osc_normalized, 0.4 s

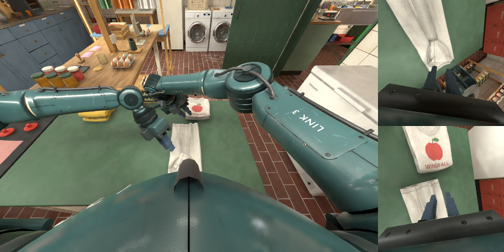R 533 12 129, 19 -51 -84, -1 -85 52, 22. L 346 74 146, -25 -42 -87, -50 -71 49, 22. Base. Head 0 50. Camera 106 0 548, 64 0 -77, 0 -100 0

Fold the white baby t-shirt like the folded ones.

[-0.167, -0.273, 0.024, 0.159, 0.167, 0.300, 0.60, -0.039, 0.028, -0.031, 0.010, -0.164, -0.140, 0.60, 0.000, 0.000, 0.000, 0.000, 0.000]
